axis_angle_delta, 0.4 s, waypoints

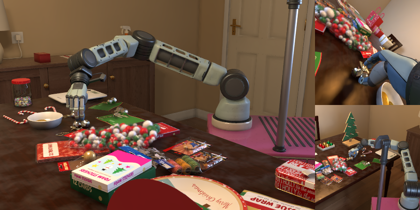R 819 472 42, -3 19 -98, -14 97 19, 34, tips 12 16 104, 20 63 105, 5 63 105, -8 34 56, -18 33 50. Camera 441 1573 387, 10 -96 -26, -99 -11 1

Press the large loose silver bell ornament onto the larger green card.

position: -0.1 0.1 -2.0; rotation: -0.46 -0.82 0.34 0.2; thumb: 0.0 0.0 0.0; index: 0.0 0.0 0.0; middle: 0.0 0.0 0.0; ring: 0.0 0.0 -0.1; little: 0.0 0.0 0.0
